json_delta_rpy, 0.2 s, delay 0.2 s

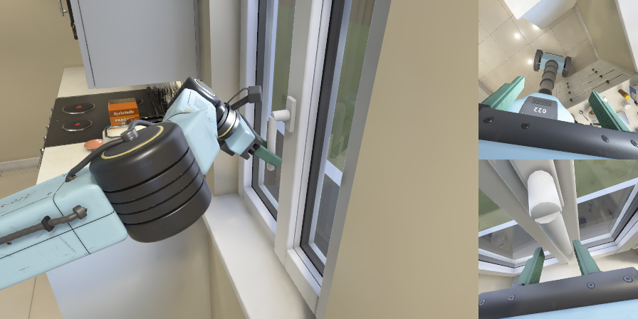R 569 -485 1378, 55 -54 -64, -74 -67 -7, 49. L 292 -27 1560, 0 0 -100, 0 -100 0, 110. Camera -49 -692 1732, 79 36 -50, 42 -91 1

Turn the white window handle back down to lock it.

{"right": {"position": {"x": -2.1, "y": 0.6, "z": 1.3}}, "left": {"position": {"x": 0.0, "y": -0.1, "z": 0.0}}}
